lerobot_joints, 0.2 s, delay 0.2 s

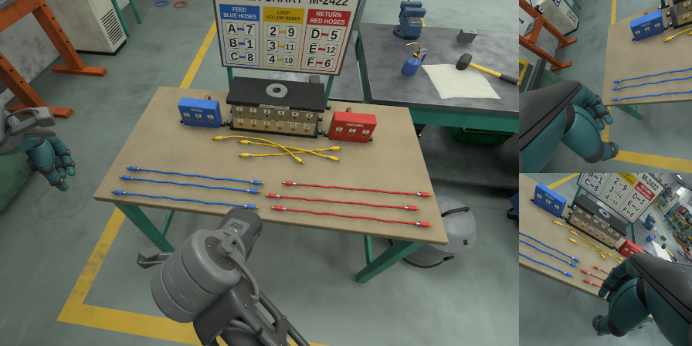R joints 11 44 -34 135 12 -94 59, 428 -206 1170, -1 -2 -100, 98 -20 0, 28, tips 15 25 124, 23 68 125, 6 68 125, -10 40 66. L joints 69 40 -72 114 55 -108 96, 482 145 1251, -26 -8 -96, -81 -53 26, 28, tips 15 -25 125, 23 -68 125, 7 -68 125, -10 -40 66. Torso joints 627. Base. Camera 266 -274 1652, 57 9 -82, 15 -99 0
{"right_j1.pos": 11.3, "right_j2.pos": 43.6, "right_j3.pos": -33.5, "right_j4.pos": 134.6, "right_j5.pos": 11.9, "right_j6.pos": -94.1, "right_j7.pos": 58.6, "right_grip.pos": 29, "right_thumb_x.pos": 14.8, "right_thumb_y.pos": 25.3, "right_thumb_z.pos": 124.4, "right_index_x.pos": 23.4, "right_index_y.pos": 68.2, "right_index_z.pos": 125.1, "right_middle_x.pos": 5.9, "right_middle_y.pos": 68.3, "right_middle_z.pos": 125.4, "right_ring_x.pos": -10.3, "right_ring_y.pos": 40.4, "right_ring_z.pos": 66.1, "left_j1.pos": 68.9, "left_j2.pos": 39.8, "left_j3.pos": -72.1, "left_j4.pos": 113.7, "left_j5.pos": 54.9, "left_j6.pos": -107.9, "left_j7.pos": 96.3, "left_grip.pos": 29, "left_thumb_x.pos": 14.8, "left_thumb_y.pos": -25.4, "left_thumb_z.pos": 124.6, "left_index_x.pos": 23.4, "left_index_y.pos": -68.0, "left_index_z.pos": 125.1, "left_middle_x.pos": 6.7, "left_middle_y.pos": -68.0, "left_middle_z.pos": 125.3, "left_ring_x.pos": -9.8, "left_ring_y.pos": -40.4, "left_ring_z.pos": 66.0, "t1.pos": 627.1, "forward.pos": 0.0, "left.pos": 0.0, "turn_left.pos": 0.0}

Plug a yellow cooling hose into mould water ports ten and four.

{"right_j1.pos": 24.5, "right_j2.pos": 45.3, "right_j3.pos": -42.7, "right_j4.pos": 130.6, "right_j5.pos": 18.5, "right_j6.pos": -94.8, "right_j7.pos": 64.6, "right_grip.pos": 29, "right_thumb_x.pos": 14.7, "right_thumb_y.pos": 25.7, "right_thumb_z.pos": 124.6, "right_index_x.pos": 23.6, "right_index_y.pos": 68.3, "right_index_z.pos": 125.9, "right_middle_x.pos": 5.9, "right_middle_y.pos": 68.5, "right_middle_z.pos": 125.4, "right_ring_x.pos": -10.2, "right_ring_y.pos": 40.4, "right_ring_z.pos": 66.2, "left_j1.pos": 69.0, "left_j2.pos": 39.8, "left_j3.pos": -72.0, "left_j4.pos": 113.7, "left_j5.pos": 55.1, "left_j6.pos": -108.0, "left_j7.pos": 96.3, "left_grip.pos": 29, "left_thumb_x.pos": 14.7, "left_thumb_y.pos": -25.2, "left_thumb_z.pos": 124.6, "left_index_x.pos": 23.3, "left_index_y.pos": -67.8, "left_index_z.pos": 126.0, "left_middle_x.pos": 6.8, "left_middle_y.pos": -68.2, "left_middle_z.pos": 125.4, "left_ring_x.pos": -9.8, "left_ring_y.pos": -40.3, "left_ring_z.pos": 65.3, "t1.pos": 625.6, "forward.pos": 0.0, "left.pos": 0.0, "turn_left.pos": 0.0}
